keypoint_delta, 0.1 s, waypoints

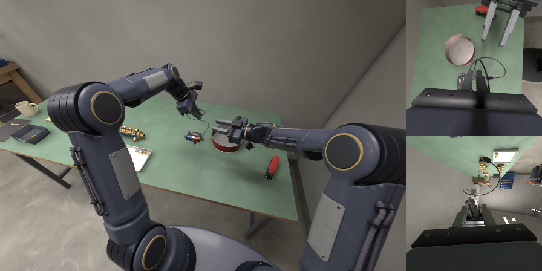R 58 441 482, -86 18 48, -45 17 -88, 34. L -19 434 539, 49 87 8, -23 21 -95, 9. Camera 1544, 0 72 69, 100 0 0

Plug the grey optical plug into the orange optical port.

R436499453546555522559593531 L507497522486502469487511451
